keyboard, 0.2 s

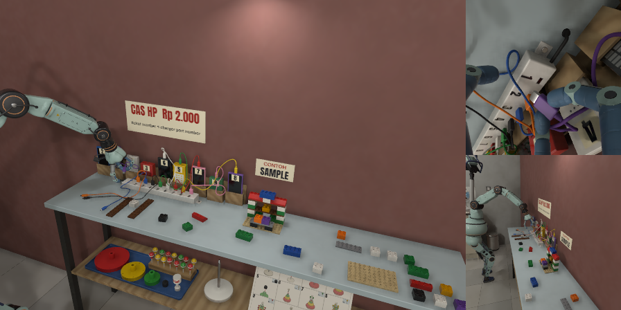R -505 742 1479, 24 92 31, 29 -37 88, 46, tips 0 -63 143, 14 6 130, -14 7 131. Base. Camera 829, 1 39 92, 100 -4 0

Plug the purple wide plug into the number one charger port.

> x1 thumb 0 -6 -1
